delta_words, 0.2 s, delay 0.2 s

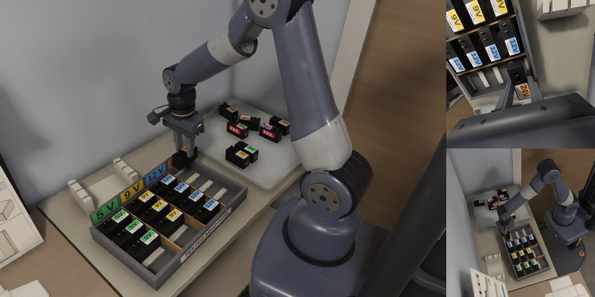R -91 590 745, 1 100 0, -80 1 60, 31. Base. Camera 705, 2 62 79, 100 -3 0

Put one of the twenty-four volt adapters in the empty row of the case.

R left 2 down 24 near 1 close 9 B500500500
